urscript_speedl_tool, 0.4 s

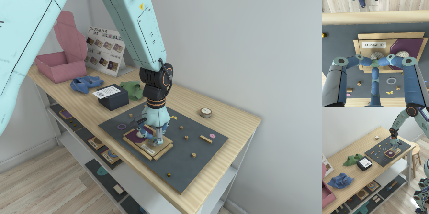R -6 438 465, 0 100 0, -28 0 96, 18, tips 0 -18 132, 15 8 132, -14 8 132. Base. Camera 483, 2 54 84, 100 -3 0

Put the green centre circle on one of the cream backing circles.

speedl(in_tool([0.011, 0.005, 0.006, 0.00, -0.02, -0.04]), a=5)
rq_move(250)
set_thumb([0.000, 0.000, 0.000])
set_index([0.000, 0.000, 0.000])
set_middle([0.000, 0.000, 0.000])
set_base([0.000, 0.000, 0.000])
